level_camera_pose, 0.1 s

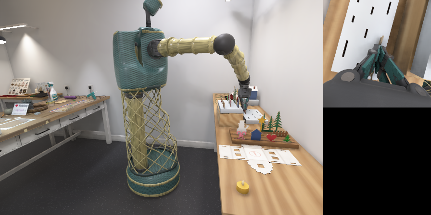R 609 376 1234, -11 91 -40, -97 0 25, 2. Base. Camera 434, -1 27 96, 100 5 0
R652594558489591460403500525002 B500500500

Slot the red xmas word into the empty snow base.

R652594558489591460403500525012
